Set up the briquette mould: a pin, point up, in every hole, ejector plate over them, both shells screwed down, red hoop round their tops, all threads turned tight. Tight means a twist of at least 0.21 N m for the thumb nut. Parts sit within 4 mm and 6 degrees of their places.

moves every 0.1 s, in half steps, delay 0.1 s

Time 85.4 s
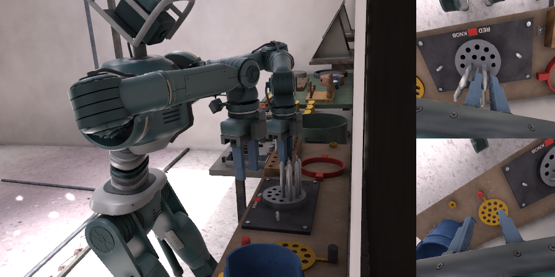C517 R514585456500600500558500581044e456530410 L545602513500600501565499576015e551540587

hold
L500486500
L500470500
L500454502
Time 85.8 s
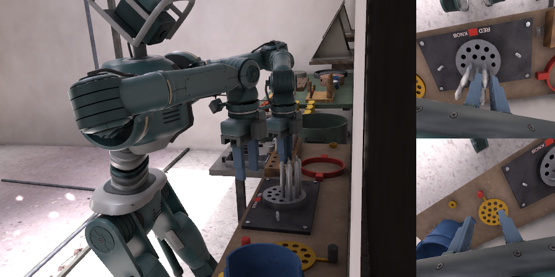C517 R514585456500600500558500581044e456530410 L545599513500600501565499576015e551539587

L502446508500500500511
L504458540
L505476578
L506492600e490496599
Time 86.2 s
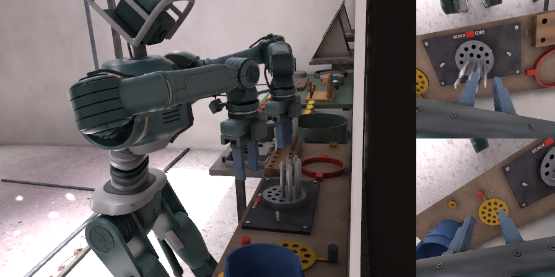C517 R514585456500600500558500581044e456530410 L546590522500600501565499576026e550535597

L506500606e482500605
L507502608
L507502610
L507502608
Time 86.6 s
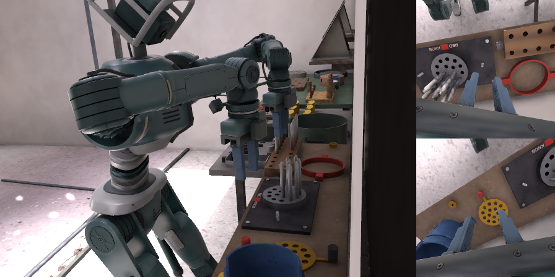C517 R514585456500600500558500581044e456530410 L547590543500600500565500576026e547536615

L507502608
L507502608
L507502610
L507502608
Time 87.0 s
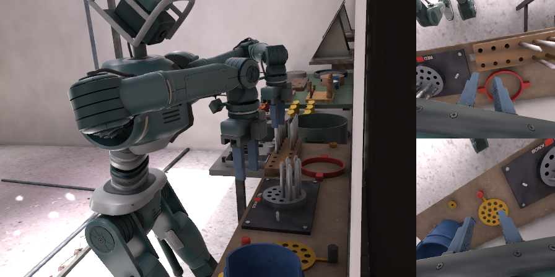C517 R514585456500600500558500581044e456530410 L548591570500600500565500576026e531542643

L506504606
L504520596
L503536580504498500500
L502546546
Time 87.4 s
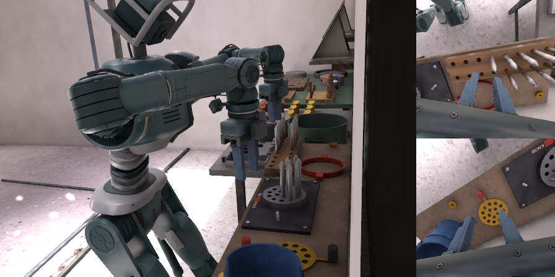C517 R514585456500600500558500581044e456530410 L549595591500600500565500576026e515548657

L501548514
L500538500500502500500
L500526500
L500514500
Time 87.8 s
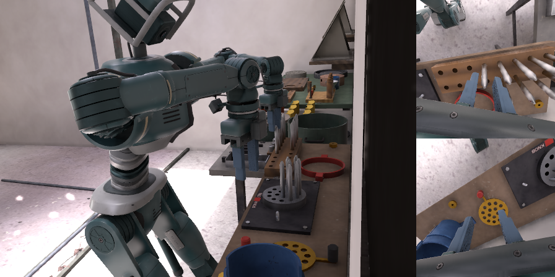C517 R514585456500600500559500581044e456530410 L549604593500600501566499575026e513550658

hold
hold
L500500500500500500474
hold
